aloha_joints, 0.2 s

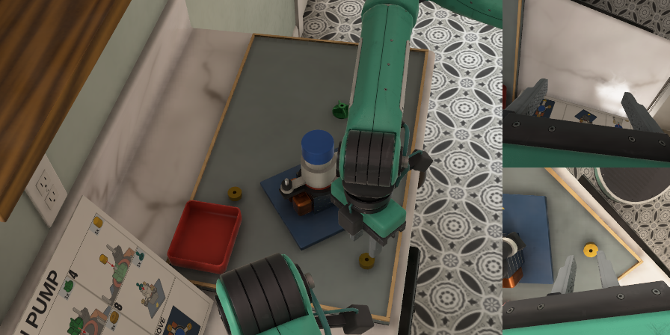R joints 90 35 -97 119 -94 84 -141, 470 -98 71, -1 0 -100, -71 71 1, 31. L joints 91 41 -77 103 -87 103 -117, 574 185 210, 0 0 -100, 0 100 0, 110. Torso joints 691. Base. Camera 495 464 980, 15 -60 -78, -99 -11 -10
[1.582, 0.709, -1.342, 1.797, -1.510, 1.799, -2.045, 1.00, 1.563, 0.611, -1.694, 2.076, -1.635, 1.461, -2.456, 0.28, 0.691, 0.000, 0.000, 0.000]

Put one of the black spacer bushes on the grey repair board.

[1.581, 0.709, -1.343, 1.798, -1.512, 1.797, -2.045, 1.00, 1.641, 0.675, -1.654, 2.086, -1.538, 1.508, -2.491, 0.26, 0.693, 0.000, 0.000, 0.000]
